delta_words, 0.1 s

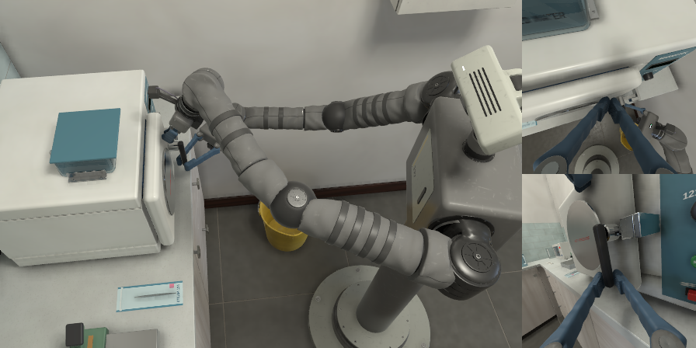R -231 1127 815, -62 -3 -78, -78 1 62, 17. L -243 942 771, -47 87 16, 31 0 95, 0. Camera 2073, 0 82 57, 100 -1 0

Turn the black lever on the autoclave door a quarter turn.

R right 1 down 1 near 3 tipnear 1 tipright 1 open 18 L left 2 near 1 tipaway 0
